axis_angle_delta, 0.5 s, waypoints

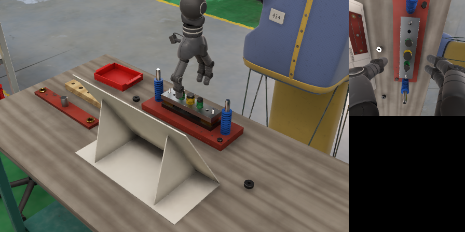R 551 -104 998, 0 0 -100, -100 -4 0, 97, tips 0 -61 177, 15 59 178, -15 59 178. Camera 1372 625 1651, -58 -57 -58, -70 72 -1

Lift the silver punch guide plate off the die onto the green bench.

position: -0.2 -0.5 -1.6; rotation: -0.93 0.35 -0.11 0.4; gripper: 9.8; thumb: 0.0 0.0 -0.1; index: 0.0 0.1 0.0; middle: 0.0 0.0 0.0
